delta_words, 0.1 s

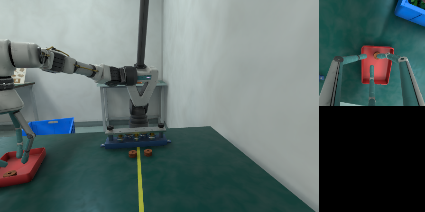R -415 267 450, 0 100 0, -99 0 13, 38, tips 0 -25 199, 22 13 200, -22 13 200. Base. Camera 329, 0 24 97, 100 0 0

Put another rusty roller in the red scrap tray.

R right 59 up 3 away 23 ccw 9t500500500i500500500m500500500
